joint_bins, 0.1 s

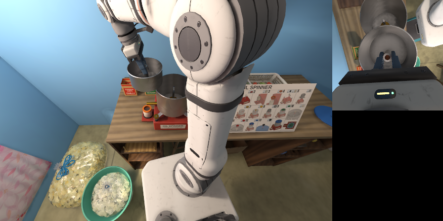R joints -22 7 95 -14 88 -53, 465 111 379, -6 -28 -96, -97 23 -1, 21. Torso joints 505. Base. Camera -5 132 689, 59 -15 -80, -24 -97 0

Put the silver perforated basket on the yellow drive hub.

137 123 136 127 123 120 34 128 128 128 128
